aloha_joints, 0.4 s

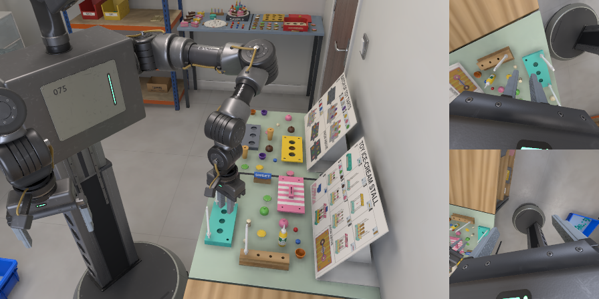R joints 139 36 -126 129 -63 27 -154, 415 -259 436, 0 0 -100, -47 -88 0, 110. L joints 96 23 -114 107 -67 0 82, 485 170 214, 0 0 -100, -100 1 0, 24. Torso joints 858. Base. Camera 990 -369 1019, -54 57 -62, 74 67 -2
[1.681, 0.394, -1.995, 1.861, -1.172, -0.005, 1.432, 0.22, 2.427, 0.625, -2.199, 2.256, -1.092, 0.474, -2.692, 1.00, 0.858, 0.000, 0.000, 0.000]

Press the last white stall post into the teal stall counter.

[1.669, 0.362, -2.035, 1.577, -1.138, 0.089, 1.259, 0.22, 2.425, 0.624, -2.199, 2.257, -1.091, 0.473, -2.690, 1.00, 0.858, 0.000, 0.000, 0.000]
